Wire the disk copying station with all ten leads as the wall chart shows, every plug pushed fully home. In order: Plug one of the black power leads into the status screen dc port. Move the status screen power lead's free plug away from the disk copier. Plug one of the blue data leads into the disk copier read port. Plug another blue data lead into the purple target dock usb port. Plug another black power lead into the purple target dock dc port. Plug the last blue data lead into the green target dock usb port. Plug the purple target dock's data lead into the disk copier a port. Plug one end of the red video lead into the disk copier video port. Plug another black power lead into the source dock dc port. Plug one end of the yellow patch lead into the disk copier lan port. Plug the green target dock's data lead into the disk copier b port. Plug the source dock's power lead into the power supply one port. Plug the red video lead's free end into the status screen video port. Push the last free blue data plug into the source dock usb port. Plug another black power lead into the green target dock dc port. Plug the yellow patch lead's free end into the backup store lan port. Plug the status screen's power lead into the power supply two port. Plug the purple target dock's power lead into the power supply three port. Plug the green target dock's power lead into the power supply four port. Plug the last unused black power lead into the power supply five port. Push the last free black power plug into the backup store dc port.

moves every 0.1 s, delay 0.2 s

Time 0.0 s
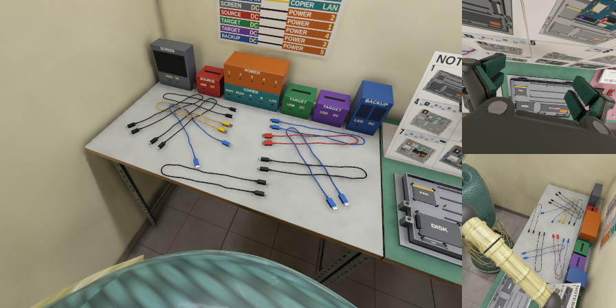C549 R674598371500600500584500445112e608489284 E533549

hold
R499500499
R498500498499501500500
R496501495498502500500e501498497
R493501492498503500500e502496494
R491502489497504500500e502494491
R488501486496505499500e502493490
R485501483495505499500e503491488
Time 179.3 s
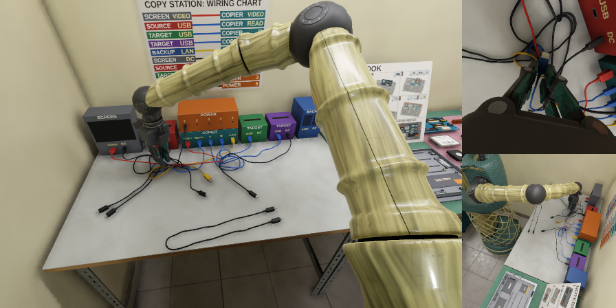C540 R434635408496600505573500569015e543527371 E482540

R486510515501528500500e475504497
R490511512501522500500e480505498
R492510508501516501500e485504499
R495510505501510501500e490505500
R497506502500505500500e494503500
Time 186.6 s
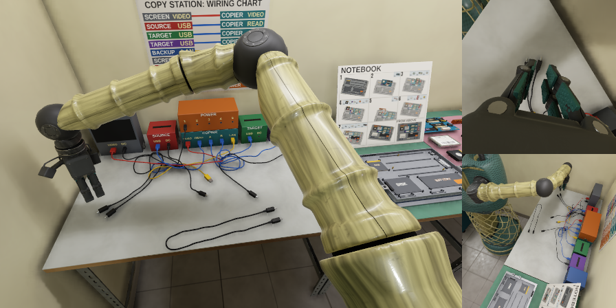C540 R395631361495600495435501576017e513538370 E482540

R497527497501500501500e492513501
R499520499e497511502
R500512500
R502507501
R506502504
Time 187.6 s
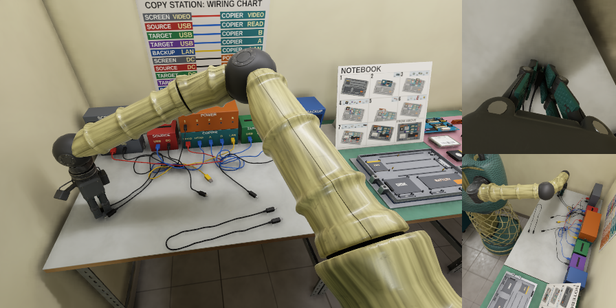C540 R396649361495600496435500576018e511547372 E482540

hold
hold
hold
R500501500500500500491
hold
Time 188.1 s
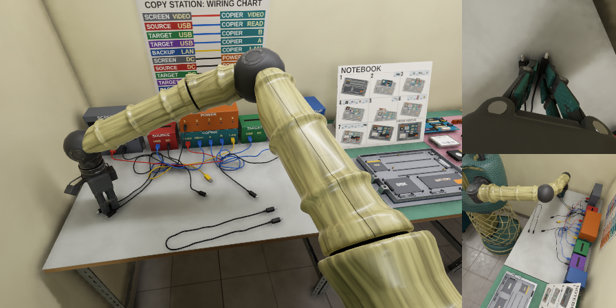C540 R400649365495600496435500576018e515547373 E482540

hold
R500501500
R499498500
R499492500
R500481500500501500500
R503469500500502500500e509483498
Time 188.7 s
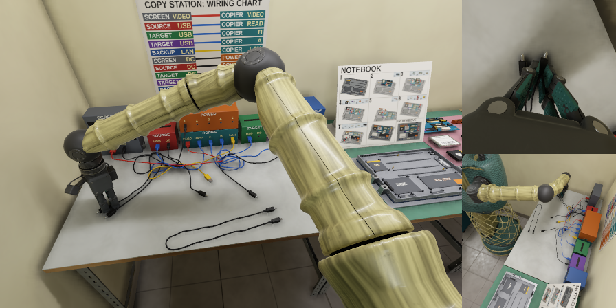C540 R400648365495600495435500576011e515547373 E482540

R508466503500506501500e516482499
R515473507499511501500
R522483511498516502500
R529492515498521503500e536489504
R537498518498527504500e544490504
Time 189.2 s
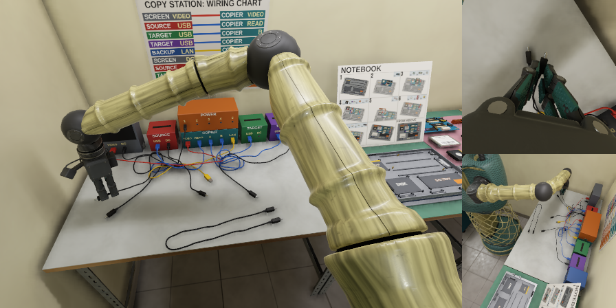C540 R404634367493600495445500583011e521539373 E482540

R545500523498533505500e551488502
R551499526499538506500e558485499
R557499529500542506500e560481495
R560499531501544506500e558478490
R560499531502544506500e554477486
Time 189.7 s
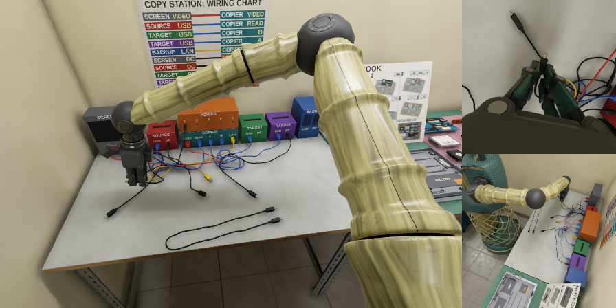C540 R427633379482598501500500600011e546532374 E482540

R560500530503541506500e549478484
R560499530503537505500e544482484
R561499531503534503500e542487485
R561500531503530502500e541493486
R560500531503525501500e540497486
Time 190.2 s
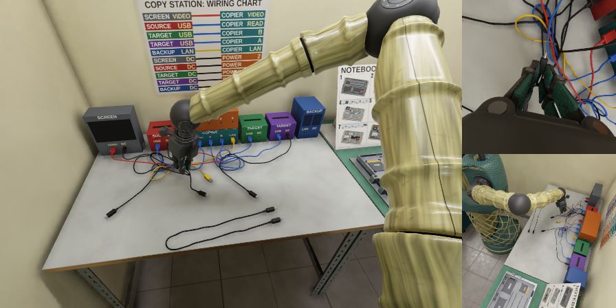C540 R460633395478596520569500573011e575521367 E482540

R560500531503521501500e541500486
R560499531502517500500e541503485
R561499530502514500500e541507485
R559499530502512500500e540508484
R558500530502511500500e538509484
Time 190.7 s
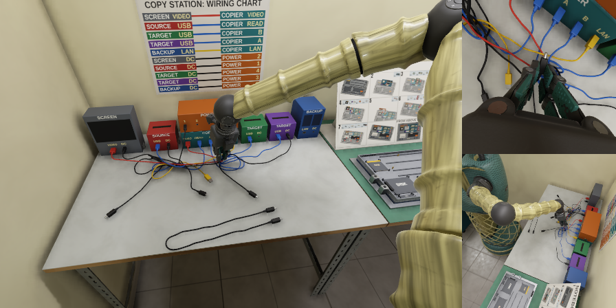C540 R493633412486594532592500539011e598520359 E482540

R555501527502510499500e532510486
R549503524502509499500e528510488
R542508521501508499500e520510492
R534514517501507499500e515511495
R526518513501505499500e509511499
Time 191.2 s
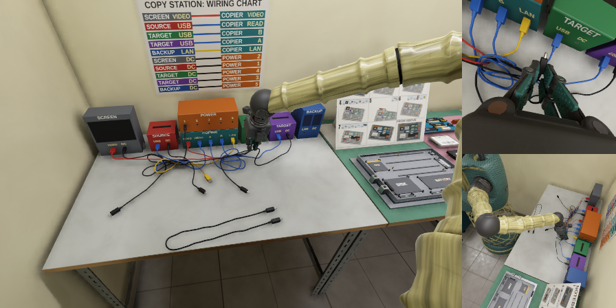C540 R522634427492593537598500522011e618526351 E482540

R519520509501503500500
R512518505501502500500
R505513503
R501506501
R500502500500500499497
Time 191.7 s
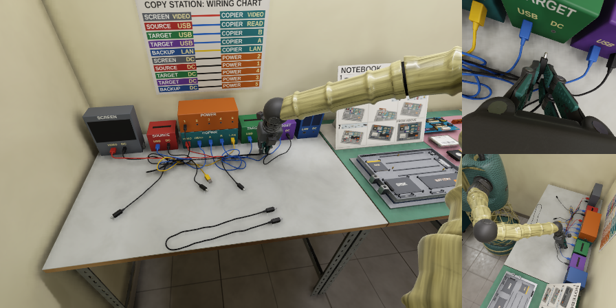C540 R533643432494592538599501514011e623532350 E482540

hold
R499500499
hold
R498499499
hold
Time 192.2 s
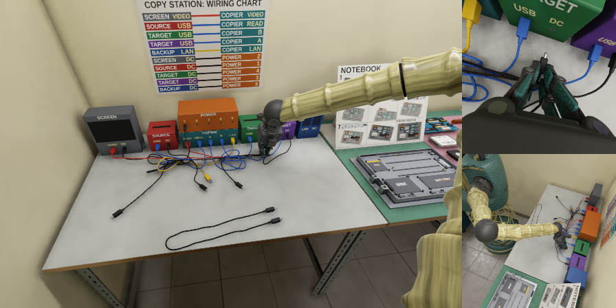C540 R533645432495592538599500514011e623532350 E482540

hold
hold
hold
R500499500496500499500
R501497500491500498500
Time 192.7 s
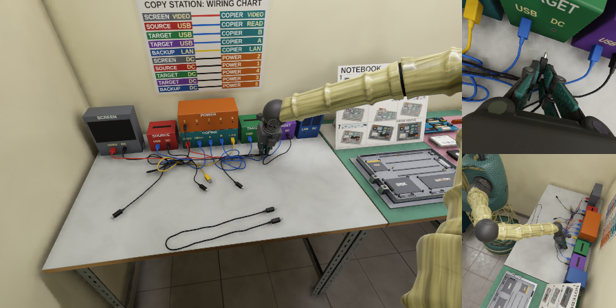C540 R533644432495592538599500514011e622532351 E482540

R500495501485500497500
R500494500481500497500e486503511
R499494500482500498500
R499496500487500499500
R499497499493500499500
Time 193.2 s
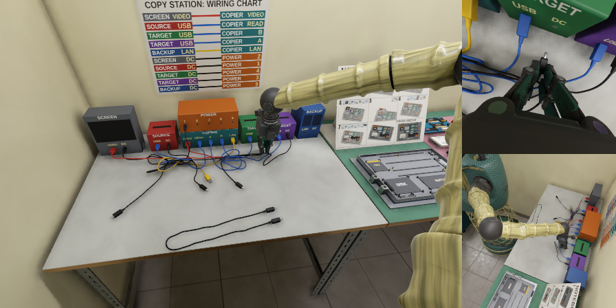C540 R533643433498599516599500514011e618532354 E482540

hold
hold
R500500500
hold
hold
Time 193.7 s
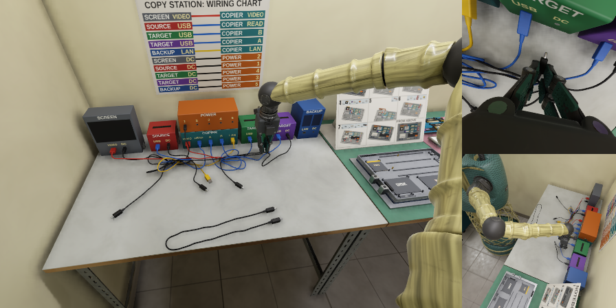C540 R533642432499600507599500514011e615533356 E482540

R500500503500500500494
R500500508500500500494
R499499515500500499494
R498499519
R498499518
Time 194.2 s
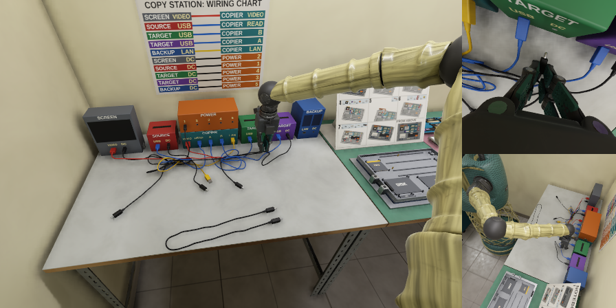C540 R533642435499600506599500514011e614533357 E482540

R498499514501500500500e494505505
R499499510
R499499509
R499499507501500500500
R499500505
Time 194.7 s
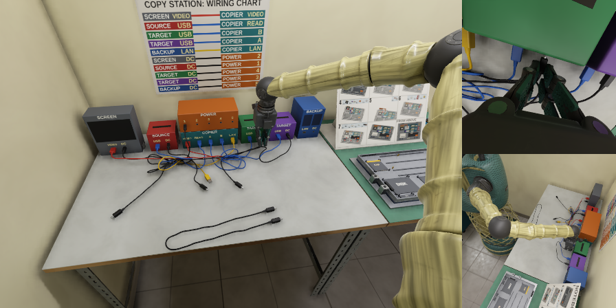C540 R532641443499600507599500514010e609534360 E482540

R500500504
R499500503
hold
hold
R499500504
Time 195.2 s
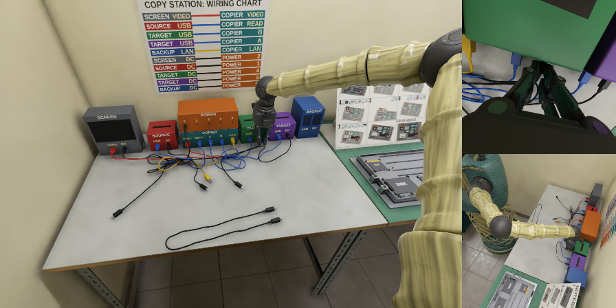C540 R531641444499600506599500514010e608535361 E482540

R499500505
R499500506502500500500
R499500507
R499500508
hold
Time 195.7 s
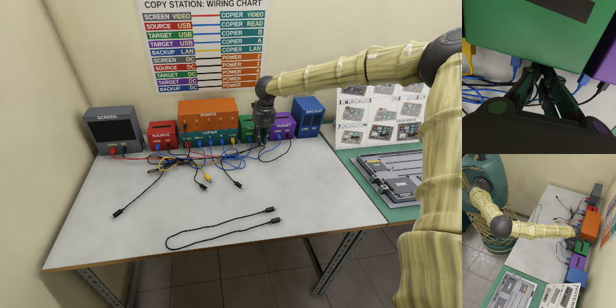C540 R531641445499600507599500514010e607535361 E482540

R499500509
hold
hold
R499500506502500500500
R499500504
R499500502501500500500
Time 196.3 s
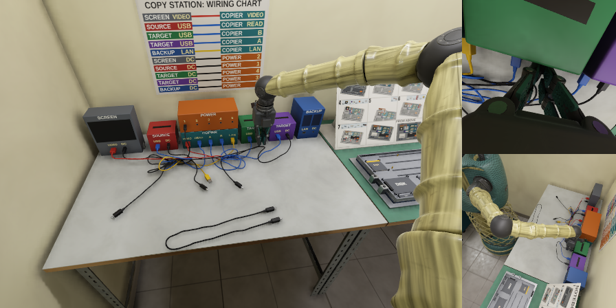C540 R531641445500600506599500514010e607535362 E482540

R500500500500500500513
R500500500
hold
hold
R500499499
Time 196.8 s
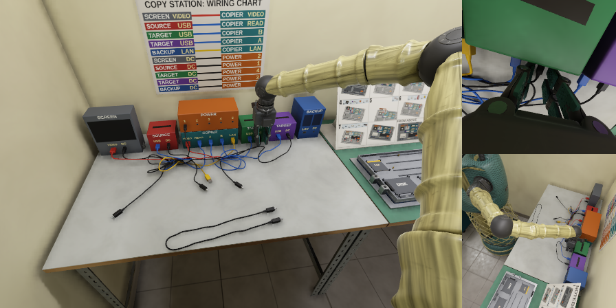C540 R532641445500600506599500514023e607534361 E482540

R500494497
R500488495e507497495
R500478491e510493492
R501472486500499500500e512488488
R499470483500495500500e512486487
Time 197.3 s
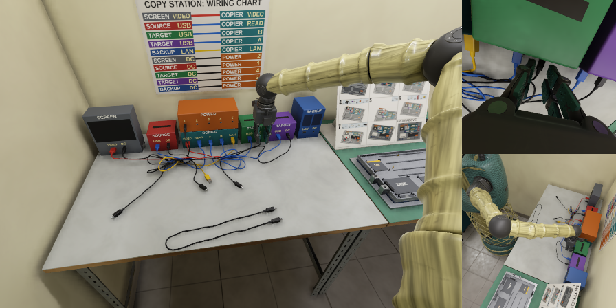C540 R532638443500600506599500514024e608534360 E482540

R496473482500490500528e510489489
R492481485500485500500e507494493
R489491488500480500500e504501498
R485497489500474500500e501504501
R482499488500468500500e499505503
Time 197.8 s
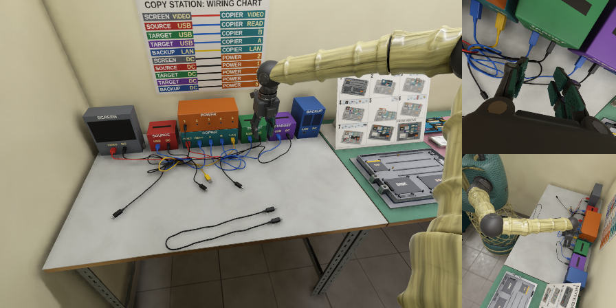C540 R530625435498600507595500531052e614528354 E482540

R478500486500462500500e497506505
R475500485500458500500e496507506
R474500484500456500500e496508506
R474499484500455501500e494508507
R474500483500454501500e492508508
